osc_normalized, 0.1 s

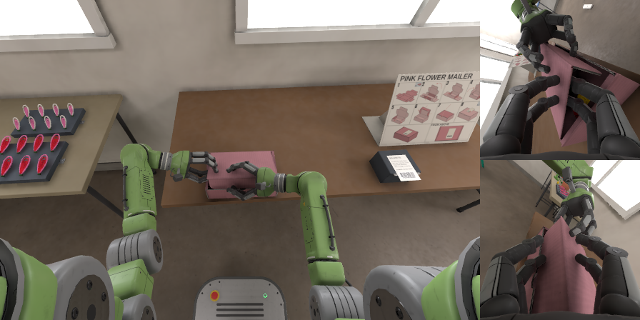R 457 25 881, 24 93 -29, 76 0 65, 49, tips 18 -33 146, 18 32 146, -18 33 147, -18 -32 147. L 499 89 878, 4 -93 -36, -38 32 -87, 4, tips 19 13 145, 18 -7 143, -18 -8 143, -18 11 144. Base. Head 0 55. Camera 104 0 1502, 57 0 -82, 0 -100 0

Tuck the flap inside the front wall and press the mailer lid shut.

[0.000, 0.000, 0.000, 0.000, 0.000, 0.000, 0.22, 0.000, 0.000, 0.000, 0.000, 0.000, 0.000, 0.000, 0.000, 0.000, 0.000, 0.000, 0.000, -0.003, 0.045, -0.001, 0.000, 0.000, 0.000, 0.92, 0.000, 0.000, 0.000, 0.000, 0.000, 0.000, 0.000, 0.000, 0.000, 0.000, 0.000, 0.000, 0.000, 0.000, 0.000, 0.000, 0.000]
